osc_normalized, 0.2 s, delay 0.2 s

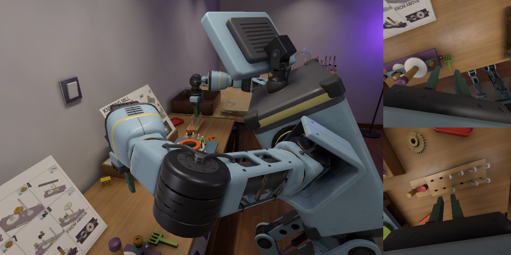R 552 -504 114, -1 0 -100, -5 -100 0, 18. L 484 309 211, -1 -1 -100, -49 -87 1, 34. Base. Camera 168 761 620, 29 -86 -41, -95 -30 -4

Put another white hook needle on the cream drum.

[0.002, -0.009, -0.007, 0.000, 0.000, 0.000, 0.67, 0.000, 0.000, 0.000, 0.000, 0.000, 0.000, 0.39, 0.000, 0.000, 0.000]
